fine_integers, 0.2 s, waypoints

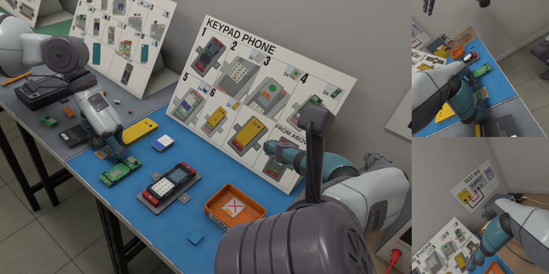R 664 -258 293, 66 60 -45, 63 -77 -11, 119, tips 21 -14 152, 30 130 154, 6 130 155. L 604 208 0, 0 -1 -100, -7 100 -1, 14, tips 25 -34 134, 26 -82 135, 9 -54 81. Camera 321 -302 586, 59 43 -68, 65 -75 9
66358,-25757,29332,-22513,-7164,-13163,11900,2127,-1355,15192,2995,12956,15361,573,13024,15452,60376,20800,-2,-1090,31353,-131,1393,2454,-3374,13372,2599,-8183,13534,865,-5431,8073

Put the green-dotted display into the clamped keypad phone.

66368,-25744,29315,-22517,-7160,-13154,11900,2125,-1353,15192,2996,12954,15362,572,13023,15453,60390,20666,2674,-949,31353,-139,0,2568,-4871,12677,2867,-6597,12825,864,-5433,7930
